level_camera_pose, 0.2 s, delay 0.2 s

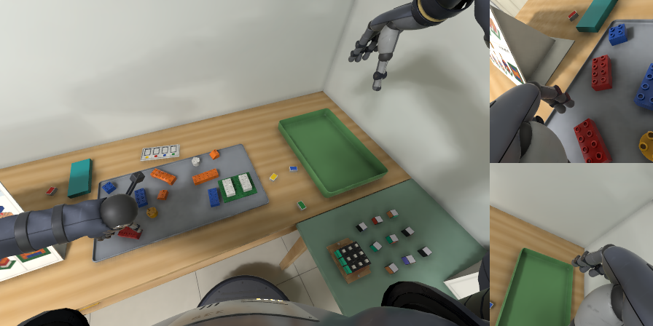R 266 232 428, 0 100 0, -7 0 100, 96, tips 15 -12 123, 21 106 124, 4 106 125, -13 107 122, -28 104 102. L -372 603 201, 0 100 0, 99 0 -14, 85, tips 15 4 124, 24 -97 125, 6 -97 125, -10 -40 66, -21 -39 59. Camera 666, 0 81 59, 100 0 0
R567558357500600500493500600096t500500500i500500500m500500500r500500500l500500500 L407651300500600500599500486085t500500500i500500500m500500500r500500500l500500500

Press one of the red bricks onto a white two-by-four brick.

L407659300500600500599500486066t500489500i500511500m500510500
